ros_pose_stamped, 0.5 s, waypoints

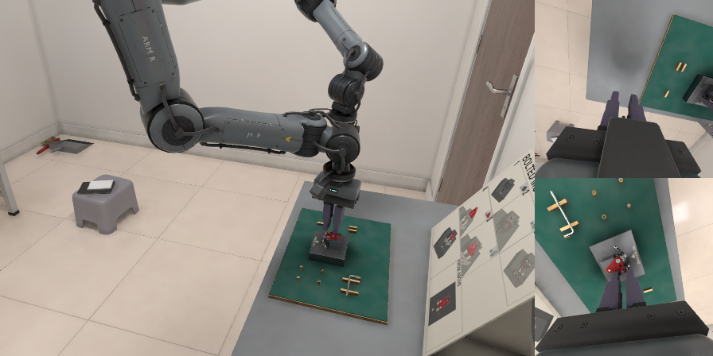R 372 -8 71, 0 0 -100, -97 23 0, 13. L 362 202 122, 0 0 -100, 0 -100 0, 20. Base. Camera 380 -804 629, -18 85 -49, 97 22 3
right_pose: {position: {x: 0.3720, y: -0.0083, z: 0.0713}, orientation: {x: 0.619, y: -0.785, z: 0.001, w: 0.000}}
right_gripper: {position: 0.0130}
left_pose: {position: {x: 0.3616, y: 0.2020, z: 0.1221}, orientation: {x: 1.000, y: 0.000, z: 0.001, w: 0.000}}
left_gripper: {position: 0.0197}
base: {forward: 0.0000, left: 0.0000, turn_left: 0.000}

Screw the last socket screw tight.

right_pose: {position: {x: 0.3614, y: -0.0129, z: 0.0712}, orientation: {x: 0.942, y: -0.336, z: 0.001, w: -0.001}}
left_pose: {position: {x: 0.3616, y: 0.2017, z: 0.1223}, orientation: {x: 1.000, y: 0.000, z: 0.001, w: 0.000}}
